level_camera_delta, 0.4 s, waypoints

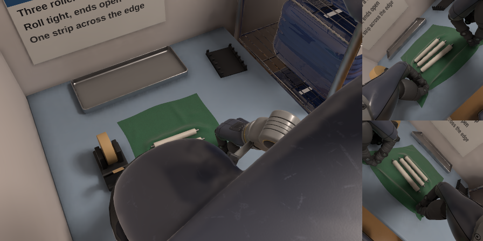R 91 776 507, -1 100 2, -62 -3 79, 0, tips 14 41 125, 22 44 123, 5 49 126, -10 40 59, -21 40 54. L -66 776 431, 0 100 2, 24 2 -97, 0, tips 14 -40 125, 22 -45 124, 6 -49 126, -10 -40 61, -21 -40 55. Base. Camera 1643, -3 78 62, 100 3 0

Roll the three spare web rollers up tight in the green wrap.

R529495468493500495501t504525490i498495498m500487493r500501498l500501498 L528495468491500498500t504476490i498508496m499513493r500499495l500500497 B500500500
